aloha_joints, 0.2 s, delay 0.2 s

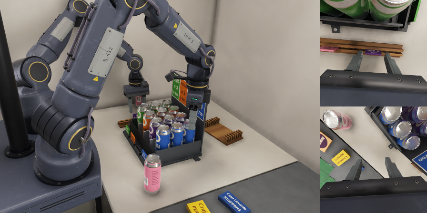R joints -21 27 -23 100 -12 55 -126, 462 -220 1041, 0 0 -100, 73 69 0, 55. L joints 21 50 25 97 -47 48 -67, 489 195 893, -2 -10 -99, -99 16 1, 53. Torso joints 590. Base. Camera -62 -770 1467, 52 73 -45, 83 -56 4
[0.366, 0.866, 0.437, 1.687, -0.826, 0.832, -1.165, 0.48, -0.365, 0.478, -0.400, 1.745, -0.207, 0.961, -2.204, 0.50, 0.590, 0.000, 0.000, 0.000]

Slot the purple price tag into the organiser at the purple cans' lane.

[0.359, 0.925, 0.395, 1.683, -0.868, 0.768, -1.137, 0.48, -0.365, 0.477, -0.400, 1.745, -0.208, 0.961, -2.204, 0.50, 0.591, 0.000, 0.000, 0.000]
